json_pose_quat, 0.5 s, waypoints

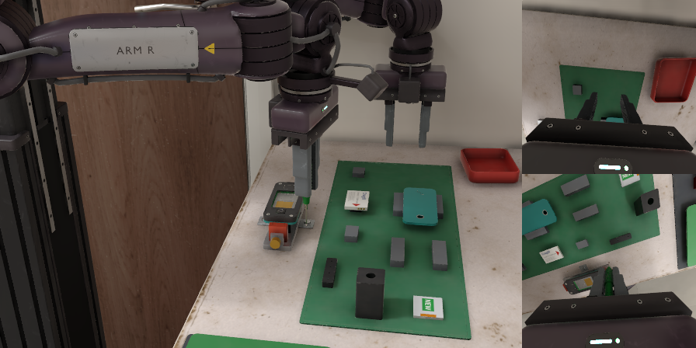R 345 -63 110, -1 1 -100, -23 -97 0, 13. L 470 215 65, 0 0 -100, 100 1 0, 42. Base. Camera 464 -847 496, -20 88 -42, 98 21 -4
{"right": {"position": [0.345, -0.063, 0.110], "rotation": [0.002, -0.993, 0.117, 0.003], "gripper": 0.013}, "left": {"position": [0.470, 0.215, 0.065], "rotation": [0.001, -0.705, -0.709, 0.000], "gripper": 0.042}, "base": [0.000, 0.000, 0.000]}

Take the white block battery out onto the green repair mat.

{"right": {"position": [0.380, -0.086, 0.095], "rotation": [-0.001, -0.788, 0.616, 0.002], "gripper": 0.000}, "left": {"position": [0.469, 0.215, 0.065], "rotation": [-0.002, -0.706, -0.708, 0.002]}}
